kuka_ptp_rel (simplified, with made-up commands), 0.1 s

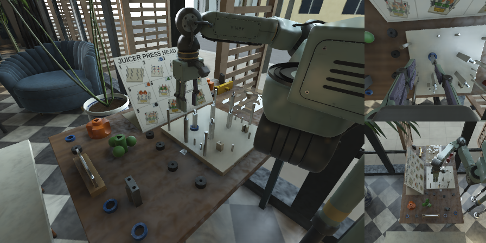R joints 77 104 -70 128 -66 97 -121, 568 -60 140, 0 0 -100, -7 -100 0, 45. Torso joints 612. Base. Camera 162 317 422, 64 -55 -54, -66 -75 -1

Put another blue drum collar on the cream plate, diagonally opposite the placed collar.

PTP_REL {A1 -3.34, A2 1.72, A3 -1.01, A4 -0.18, A5 0.74, A6 -1.64, A7 6.13}
SET_torso({t1 1.2})
